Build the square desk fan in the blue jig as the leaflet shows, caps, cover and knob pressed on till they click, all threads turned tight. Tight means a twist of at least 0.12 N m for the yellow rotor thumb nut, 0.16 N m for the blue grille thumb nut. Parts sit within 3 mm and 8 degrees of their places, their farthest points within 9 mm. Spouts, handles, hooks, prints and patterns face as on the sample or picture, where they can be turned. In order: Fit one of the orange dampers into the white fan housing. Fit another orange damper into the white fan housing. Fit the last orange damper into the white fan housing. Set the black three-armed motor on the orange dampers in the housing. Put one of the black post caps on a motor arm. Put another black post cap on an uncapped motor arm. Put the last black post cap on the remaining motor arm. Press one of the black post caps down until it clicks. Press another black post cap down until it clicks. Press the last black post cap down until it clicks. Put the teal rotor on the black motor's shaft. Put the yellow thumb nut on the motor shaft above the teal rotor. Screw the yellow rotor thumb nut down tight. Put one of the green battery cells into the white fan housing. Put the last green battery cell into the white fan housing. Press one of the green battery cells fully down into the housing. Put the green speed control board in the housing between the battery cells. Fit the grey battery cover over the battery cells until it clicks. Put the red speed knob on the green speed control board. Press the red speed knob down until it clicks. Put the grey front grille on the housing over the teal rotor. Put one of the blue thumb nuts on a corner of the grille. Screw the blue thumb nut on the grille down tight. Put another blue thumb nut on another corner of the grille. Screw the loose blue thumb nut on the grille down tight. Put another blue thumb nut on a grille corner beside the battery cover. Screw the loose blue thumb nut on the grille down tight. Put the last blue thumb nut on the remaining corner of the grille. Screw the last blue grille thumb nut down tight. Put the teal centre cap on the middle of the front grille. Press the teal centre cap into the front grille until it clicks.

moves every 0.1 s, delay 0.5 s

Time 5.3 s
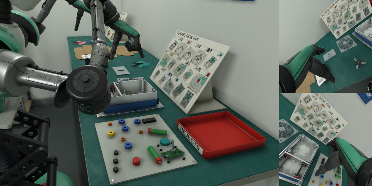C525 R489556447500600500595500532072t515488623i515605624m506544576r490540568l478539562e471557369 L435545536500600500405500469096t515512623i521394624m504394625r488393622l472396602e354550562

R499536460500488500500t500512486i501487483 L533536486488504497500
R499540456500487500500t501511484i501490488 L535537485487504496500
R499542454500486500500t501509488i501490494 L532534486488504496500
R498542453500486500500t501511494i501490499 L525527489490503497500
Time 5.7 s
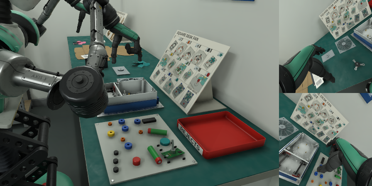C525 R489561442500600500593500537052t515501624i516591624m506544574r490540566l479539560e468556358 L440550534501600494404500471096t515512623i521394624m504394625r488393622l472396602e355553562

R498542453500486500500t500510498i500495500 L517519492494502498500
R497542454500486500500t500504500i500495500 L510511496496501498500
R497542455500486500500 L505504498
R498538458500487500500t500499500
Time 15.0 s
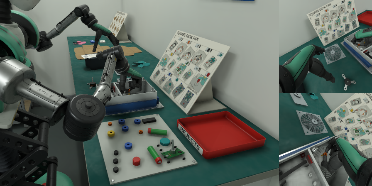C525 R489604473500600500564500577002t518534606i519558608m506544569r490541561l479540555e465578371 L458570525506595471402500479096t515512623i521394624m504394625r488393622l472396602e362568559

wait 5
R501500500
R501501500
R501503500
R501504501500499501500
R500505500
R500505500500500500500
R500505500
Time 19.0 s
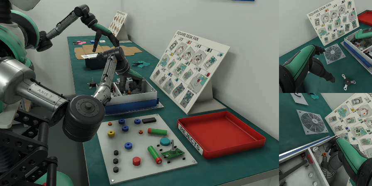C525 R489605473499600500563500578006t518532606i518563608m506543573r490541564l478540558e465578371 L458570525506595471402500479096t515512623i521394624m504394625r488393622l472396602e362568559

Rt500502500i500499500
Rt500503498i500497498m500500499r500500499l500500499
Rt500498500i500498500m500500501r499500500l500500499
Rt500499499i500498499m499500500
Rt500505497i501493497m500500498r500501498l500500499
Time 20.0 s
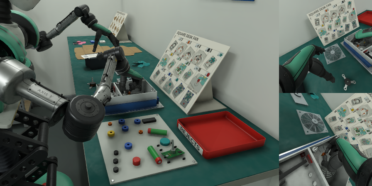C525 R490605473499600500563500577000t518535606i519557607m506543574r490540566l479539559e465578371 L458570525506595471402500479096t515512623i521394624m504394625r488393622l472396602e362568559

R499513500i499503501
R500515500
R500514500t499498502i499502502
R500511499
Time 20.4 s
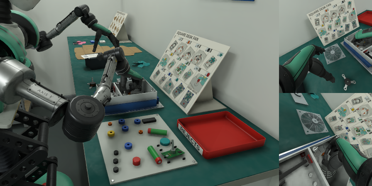C525 R490606473499600501563500578000t518538605i519555607m506543574r490540566l478539559e465578371 L458570525506595471402500479096t515512623i521394624m504394625r488393622l472396602e362568559

R499510499i499502502
Rt499498503i499503503
R500510499t500498502i500502502
Rt501503499i501497500m500500498r500500499l501500499
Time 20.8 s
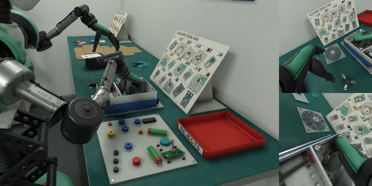C525 R490609473500600501563500578000t518537605i519556606m506543575r490540566l478539560e464580371 L458570525506595471402500479096t515512623i521394624m504394625r488393622l472396602e362568559

Rt501508496i501493497m500500497r500500497l501500497
R500508499t501506498i501494498r500500498l501500498
R499505499t500500501i499502501m500499500
R500500499t500492503i498508503m500500502r500500502l500500502
R500493499t500489504i498510503
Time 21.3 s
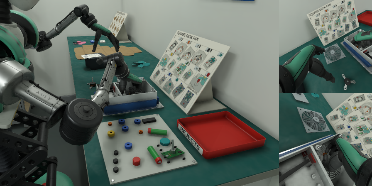C525 R490610473500600501563499577000t517537605i519557606m506543575r490540566l478539560e464580370 L458570525506595471402500479096t515512623i521394624m504394625r488393622l472396602e362568559

R500488499t500488504i498511503r500500502
R499486500t500494501i499505501
R499490500t500499499i500501500
hold
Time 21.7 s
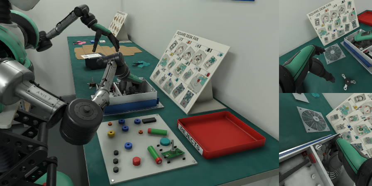C525 R490610473499600501563500578000t517538604i519557605m506543573r490540564l479539558e464580371 L458570525506595471402500479096t515512623i521394624m504394625r488393622l472396602e362568559

Rt500501499
hold
R500500500
R500498500i500501500
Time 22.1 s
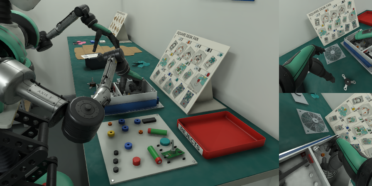C525 R490606473499600500563500577013t517527607i517567608m506543574r490540566l479539559e465579371 L458570525506595471402500479096t515512623i521394624m504394625r488393622l472396602e362568559

R500494500
R500487498t500499500
R501479495t500499500e505488498
R503474487498499498500
R505471475497499497500
R507475461496498495500
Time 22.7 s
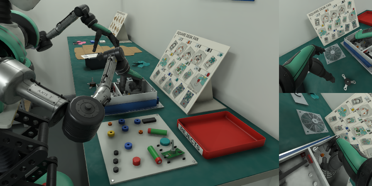C525 R490605473499600500563500577012t517528606i517566608m506543574r490540566l479539559e465579371 L458570525506595471402500479096t515512623i521394624m504394625r488393622l472396602e362568559

R510484449495498494500
R512495441493497492500
R512505437493497492500
R512513436493498492500
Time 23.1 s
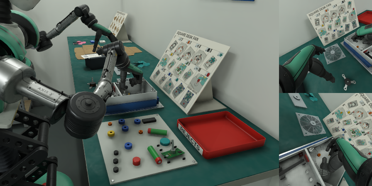C525 R490598470500600499563500578013t517527606i517567608m506543574r490540566l479539559e466575370 L458570525506595471402500479096t515512623i521394624m504394625r488393622l472396602e362568559

R512517436493498492500
R512520437493497492500
R512521439493497492500
R511521446494498493500
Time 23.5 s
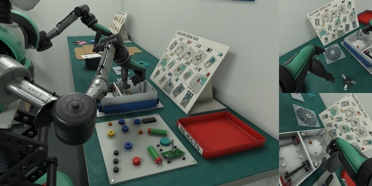C525 R494591451509599493561500580013t517527606i517567608m506543574r490540566l479539559e463570355 L458570525506595470402500479096t515512623i521394624m504394625r488393622l472396602e362568559

R509520456496498494500
R506517469497498496500
R503512482498499497500
R501507492
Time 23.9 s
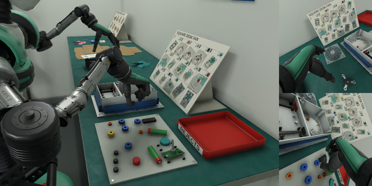C525 R500597425521596485558500582013t517527606i517567608m506543574r490540566l479539559e449564333 L458570525506595470402500479096t515512623i521394624m504394625r488393622l472396602e362568559

hold
R500501499
hold
hold
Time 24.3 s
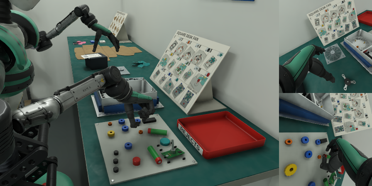C525 R504606405530593479555500583013t517527606i517567608m506543574r490540566l479539559e436554321 L458570525506595471402500479096t515512623i521394624m504394625r488393622l472396602e362568559

hold
R500503501
R500506501
R500510501
R500512501
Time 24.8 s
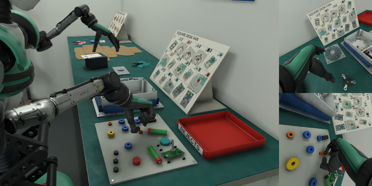C525 R504607404531593479555500583013t517527606i517567608m506543574r490540566l479539559e435553320 L458570525506595471402500479096t515512623i521394624m504394625r488393622l472396602e362568559

R500511501
R500507500
hold
R499502499500501500500
hold
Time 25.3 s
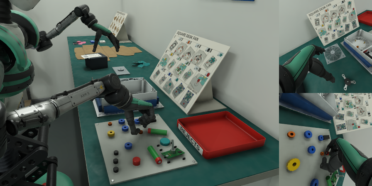C525 R504610404531593479555500583013t517527606i517567608m506543574r490540566l479539559e436554320 L458570525506595471402500479096t515512623i521394624m504394625r488393622l472396602e362568559

hold
Rt500502500i500498501
Rt500505500i500496501
hold
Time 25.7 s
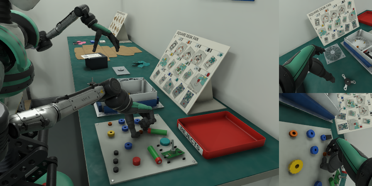C525 R504612405531593479555500583013t517527606i517567607m506543574r490540566l479539559e436555321 L458570525506595471402500479096t515512623i521394624m504394625r488393622l472396602e362568559

Ri500496500
Rt500502500i500496500
Ri500496501
Rt500502500i500496501
Rt500502500i500496501
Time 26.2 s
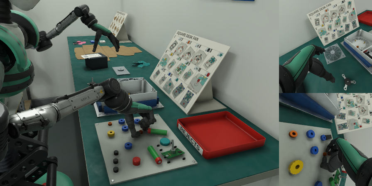C525 R504612405531593479556500583009t517530606i518565607m506543574r490540566l479539559e436555321 L458570525506595471402500479096t515512623i521394624m504394625r488393622l472396602e362568559

Rt500499500i500500501
Rt500500499i500499499m500500499r500500499l500500499
Rm500500497r500500497l500500498
Rt500502499i500498500l501500497
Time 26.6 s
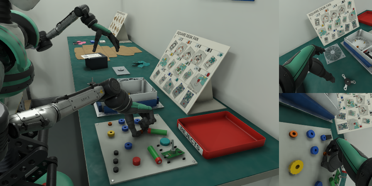C525 R504612405531593479556500583004t517533606i518560607m506543574r490540566l479539559e436555321 L458570525506595471402500479096t515512623i521394624m504394625r488393622l472396602e362568559

R500501499m500500497r500500497
R500499499t501502500m500500497l500501498
R500497499r500501498
R500491500l500501499
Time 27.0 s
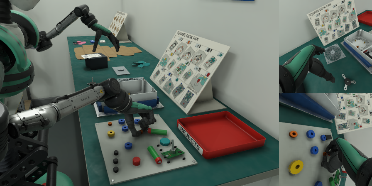C525 R504612405531593479556500583004t517533606i518559607m507543573r490540565l478539559e436555321 L458570525506595471402500479096t515512623i521394624m504394625r488393622l472396602e362568559

R499485503500501500500t500502499i500498499
R498479511500505500500
R496476522500509500500e520513515
R494475537500515500500e535527530
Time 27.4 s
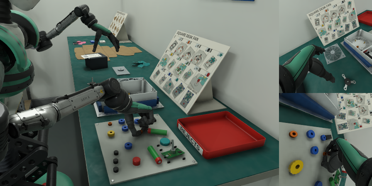C525 R504612405531593479556500583003t518533606i518559608m507544569r490540562l479540556e436555321 L458570525506595471402500479096t515512623i521394624m504394625r488393622l472396602e362568559

R491475549499520500500e549534550
R489476558500525500500
R489476562500527500500
R488481564499527500500
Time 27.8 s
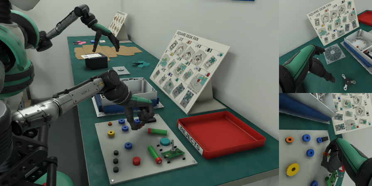C525 R503605409530593477561500579002t518534606i518559608m507543569r490541561l479540555e439557323 L458570525506595471402500479096t515512623i521394624m504394625r488393622l472396602e362568559

R488485563499527500500e534505595
R488493557499524500500e526481578
R491500547500519499500e520462557
R495505531500513499500e511466536
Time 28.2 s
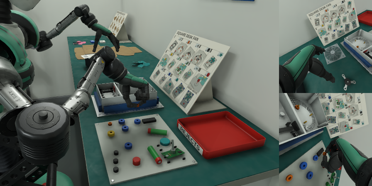C525 R499595430520593469583501556002t518534606i518559608m507543569r490541561l479540555e460570348 L458570525506595471402500479096t515512623i521394624m504394625r488393622l472396602e362568559

R497507518500509500500e504482522
R498504508e501494511
R499502503
hold
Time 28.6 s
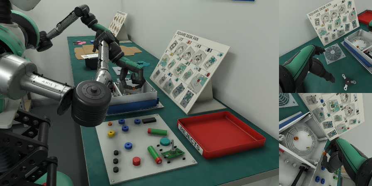C525 R495591452509592462597501526002t518534606i518559608m507543569r490541561l479540555e471565380 L458570526506595471402500479096t515512623i521394624m504394625r488393622l472396602e362568559

hold
hold
R500502500
R500504500e501496498
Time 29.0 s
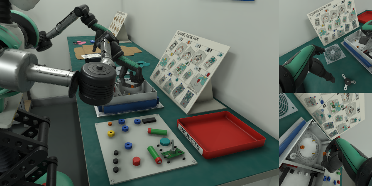C525 R494593457506592462598501518002t518534606i518559608m507543569r490541561l479540555e472560387 L458570525506595471402500479096t515512623i521394624m504394625r488393622l472396602e362568559

R500509500e501494497
R500511500e501495497
R501515500501500500500e501496497
R501517500e501495497
R501515500e500497498
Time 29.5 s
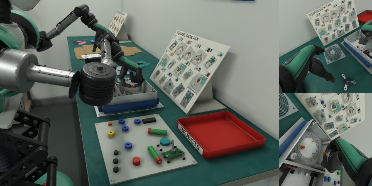C525 R494594457506592462598501518002t518534606i518559608m507543569r490541561l479540555e473560386 L458570525506595471402500479096t515512623i521394624m504394625r488393622l472396602e362568559

R500511500
R500508499
R500505499
hold
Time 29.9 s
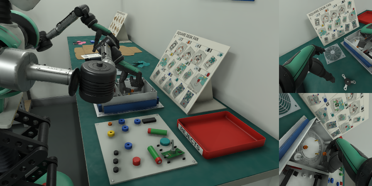C525 R494599457506592462598501518002t518534606i518559608m507543569r490541561l479540555e473558386 L458570525506595471402500479096t515512623i521394624m504394625r488393622l472396602e362568559

hold
hold
hold
hold
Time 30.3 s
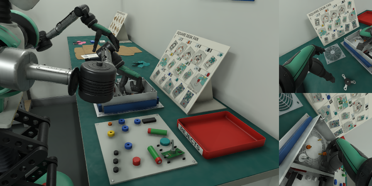C525 R494604457506593462598501518002t518534606i518559608m507543569r490541561l479540555e473558385 L458570525506595471402500479096t515512623i521394624m504394625r488393622l472396602e362568559

R500501500
R499502500
R499503500
R499504500i501497499
R500505500
R500506500
R500504500
hold
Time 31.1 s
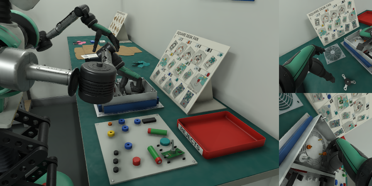C525 R494604457506593463598501518002t518534606i518559608m507543569r490541561l479540555e473559385 L458570525506595471402500479096t515512623i521394624m504394625r488393622l472396602e362568559

R500500500t500502500
hold
Rt500503501i500497501m500500506r500499505l500499504
Rt500503501
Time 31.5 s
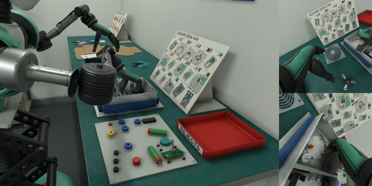C525 R494606457506593463598501518001t518534606i519557607m507543569r490541561l479540555e473560385 L458570525506595471402500479096t515512623i521394624m504394625r488393622l472396602e362568559

Rt500503501i500496501
Rt500504500i500502500
Rt500504500
Rt500494500i499506500
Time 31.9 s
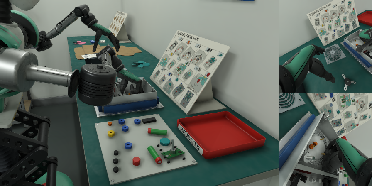C525 R494607457506593463598501518000t518536606i519556607m507543569r490541561l479540555e472560385 L458570525506595471402500479096t515512623i521394624m504394625r488393622l472396602e362568559

R500498500t500487500i498510500
R500494501t500487500
R499489502t500494500i499505500
R498485504i500501500e502490505
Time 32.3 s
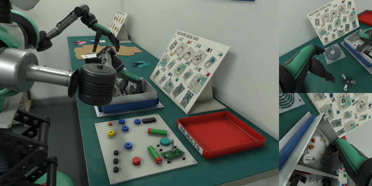C525 R494607458506593463598501518000t518539607i519554608m507543574r490540566l478539559e472560385 L458570525506595471402500479096t515512623i521394624m504394625r488393622l472396602e362568559

R497481506t500501500e503482507
R497478508e503476509
R497478508e502475509
R497482507e501477507
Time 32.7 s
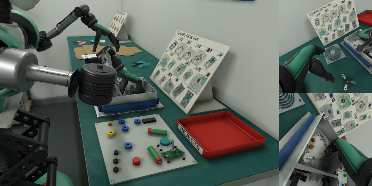C525 R494606458506593463598501518009t518530607i518564608m507543574r490540566l478539559e473560385 L458570525506595471402500479096t515512623i521394624m504394625r488393622l472396602e362568559

R498488505e500483505
R499492503e500489503
hold
hold
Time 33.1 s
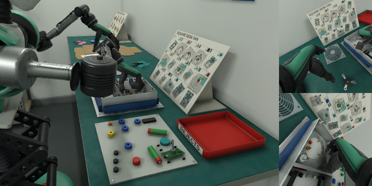C525 R493599460506593463598501518010t518529607i518565608m507543574r490540566l478539559e474553388 L458570525506595471402500479096t515512623i521394624m504394625r488393622l472396602e362568559

hold
hold
Rt502501500i500502501
Rt522512502i498517508m499499511r500500502l500500501
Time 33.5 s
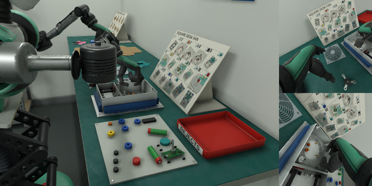C525 R492594462506592462598501518010t518529607i518565608m507543574r490540566l478539559e474546390 L458570525506595471402500479096t515512623i521394624m504394625r488393622l472396602e362568559

Rt541530496i500549507m497526544r498507531l500499513
Rt544546484i503567492m497578546r494546554l494518539
Rt525554471i507555483m499607512r491591536l484561539
Rt499548469i509530482m501583483r490591504l480581511
Rt489531478i507510491r500560477l485561488
